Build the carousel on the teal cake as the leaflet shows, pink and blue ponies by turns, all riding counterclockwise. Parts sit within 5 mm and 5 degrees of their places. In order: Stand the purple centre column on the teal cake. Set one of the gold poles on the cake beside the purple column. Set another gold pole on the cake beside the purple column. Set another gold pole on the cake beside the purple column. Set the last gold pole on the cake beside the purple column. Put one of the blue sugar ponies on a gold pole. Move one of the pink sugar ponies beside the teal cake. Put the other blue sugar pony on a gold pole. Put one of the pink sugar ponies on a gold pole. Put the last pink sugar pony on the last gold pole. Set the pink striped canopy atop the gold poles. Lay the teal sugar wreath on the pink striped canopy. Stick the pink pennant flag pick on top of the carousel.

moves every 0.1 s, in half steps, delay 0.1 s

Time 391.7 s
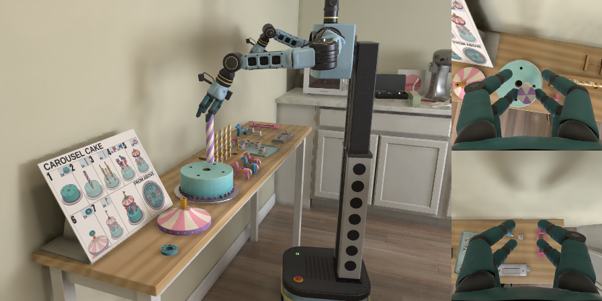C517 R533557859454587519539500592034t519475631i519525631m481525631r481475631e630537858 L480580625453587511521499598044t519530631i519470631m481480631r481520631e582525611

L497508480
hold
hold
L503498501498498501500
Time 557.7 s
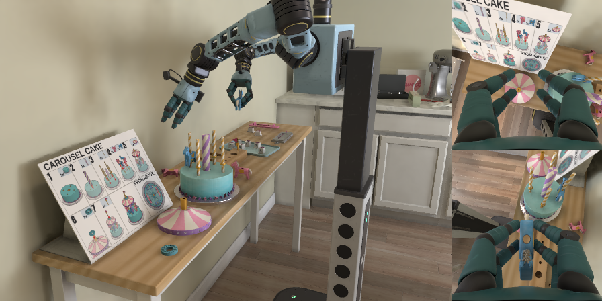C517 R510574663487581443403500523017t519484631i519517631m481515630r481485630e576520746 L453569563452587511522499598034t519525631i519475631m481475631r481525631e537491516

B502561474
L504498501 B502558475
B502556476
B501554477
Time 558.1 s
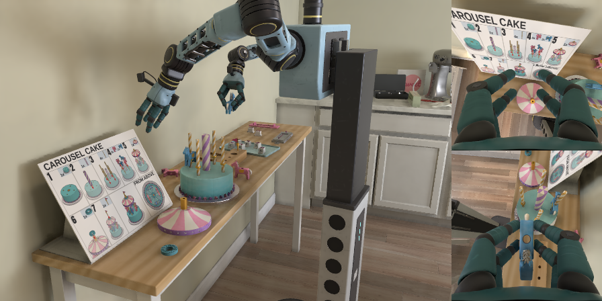C517 R501574647482581444405500530017t519484631i519517631m481515630r481485630e573520725 L437569552453587515529499596034t519525631i519475631m481475631r481525631e517491499

B501551479
B501546480
B501543482
B501539483
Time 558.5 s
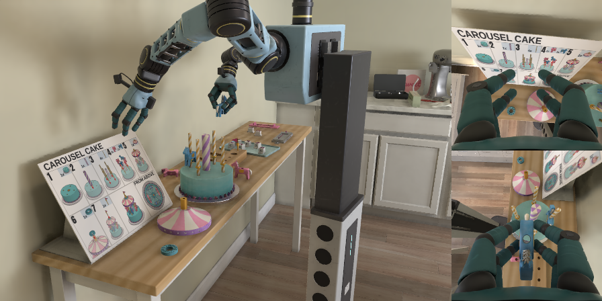C517 R493574635479581445407500536017t519484631i519517631m481515630r481485630e570520708 L423569544454587518535499594034t519525631i519475631m481475631r481525631e500491486

B501535485
B500530487
B500526489
B500521491
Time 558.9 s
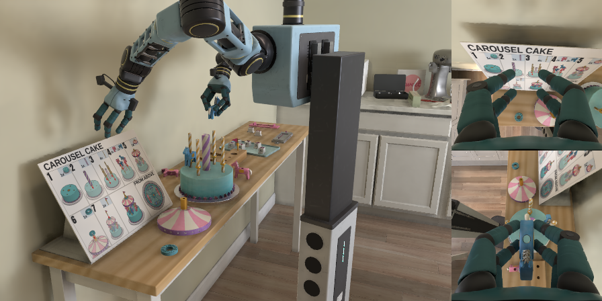C517 R488574629477581446408500539017t519484631i519517631m481515630r481485630e567520697 L415569540454587519538499593034t519525631i519475631m481475631r481525631e488491478

B501516494
B500511496
hold
hold
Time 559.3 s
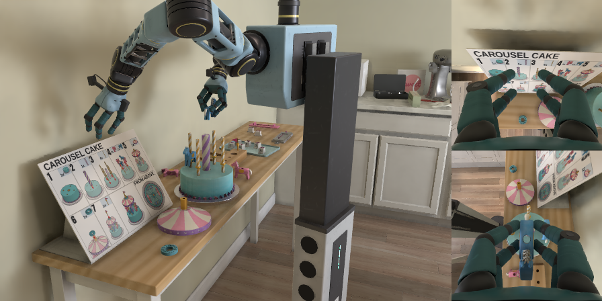C517 R485574626477581446408500540017t519484631i519517631m481515630r481485630e565520693 L412569538455587520539499592034t519525631i519475631m481475631r481525631e484491475

hold
hold
hold
hold
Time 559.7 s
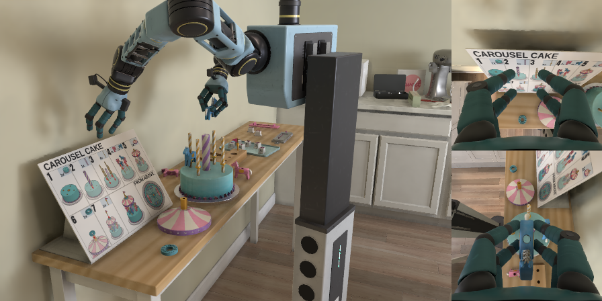C517 R486574626477581446408500540017t519484631i519517631m481515630r481485630e565520693 L412569539454587520539500592034t519525631i519475631m481475631r481525631e484491475

R514506485
R528514471
R543524458
R549528452
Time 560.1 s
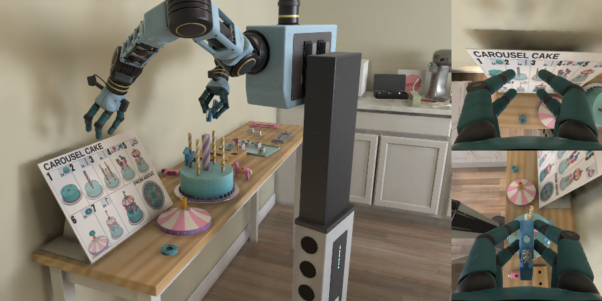C517 R489576622477581446409500540017t519484631i519517631m481515630r481485630e566520693 L412569539454587520539499592034t519525631i519475631m481475631r481525631e484491475

R546534455500498500500
R538540462
R528542471
R520542478
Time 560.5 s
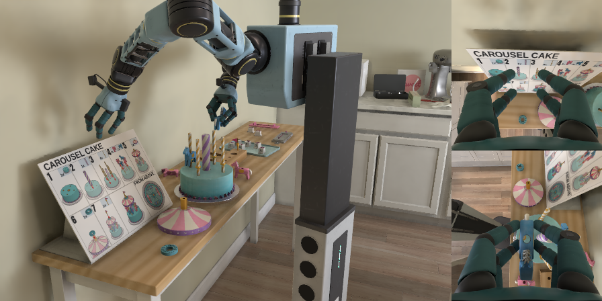C517 R496584615477581446408500540017t519484631i519517631m481515630r481485630e566523693 L412569539454587520539499592034t519525631i519475631m481475631r481525631e484491475

R513528489
R509514495
hold
hold
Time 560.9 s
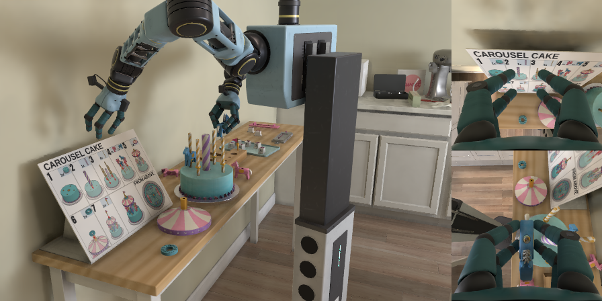C517 R497587614477581446408500540017t519484631i519517631m481515630r481485630e566525693 L412569539454587520539499592034t519525631i519475631m481475631r481525631e484491475

hold
R503512503501498502500
R503524503
R505532502498498501500
R505532502e494512496
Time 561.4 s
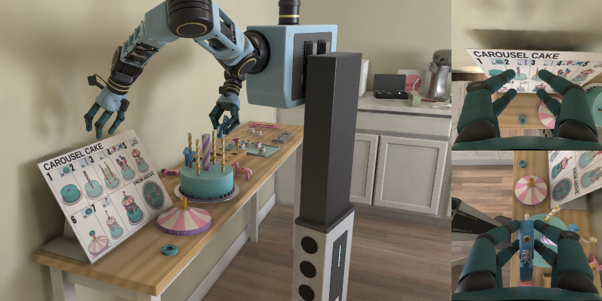C517 R497590614477581446408500539017t519484631i519517631m481515630r481485630e566526693 L412569539454587520539499592034t519525631i519475631m481475631r481525631e484491475

R504526501e495506498
R503520501
R504516501
R504512501
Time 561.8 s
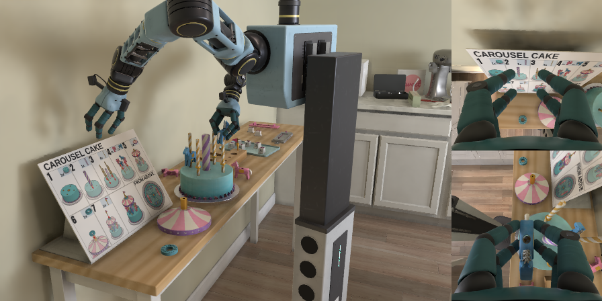C517 R497594614478581445408500539017t519484631i519517631m481515630r481485630e565528693 L412569539454587520539499592034t519525631i519475631m481475631r481525631e484491475

R504508499
hold
hold
hold
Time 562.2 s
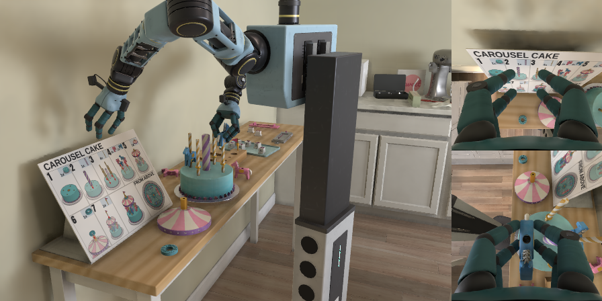C517 R497595614477581445408500539017t519484631i519517631m481515630r481485630e565528692 L412569539454587520539499592034t519525631i519475631m481475631r481525631e484491475

R503520501501500502500
R503542501501500504500
R504560499
R504566499501500504500
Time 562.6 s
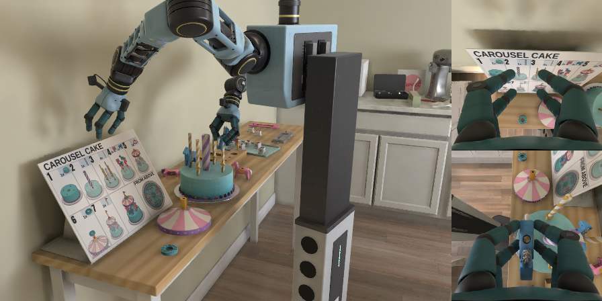C517 R497601614477581446408499538017t519484631i519517631m481515630r481485630e564531692 L412569539454587520539499592034t519525631i519475631m481475631r481525631e484491475

R504566501501500504500
R504566501502500506500
R504560501
R504550499503500503500
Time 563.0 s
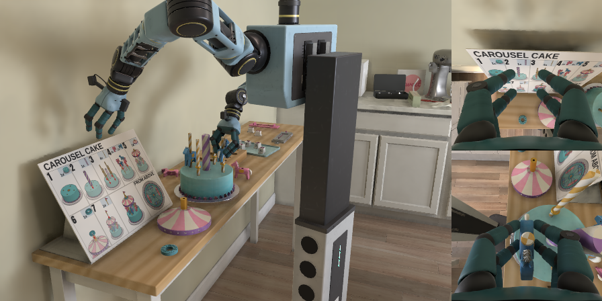C517 R497614614475580446408497538017t519484631i519517631m481515630r481485630e563537690 L412569539454587520539499592034t519525631i519475631m481475631r481525631e484491475

R504538499
R503528501
R503518501
hold
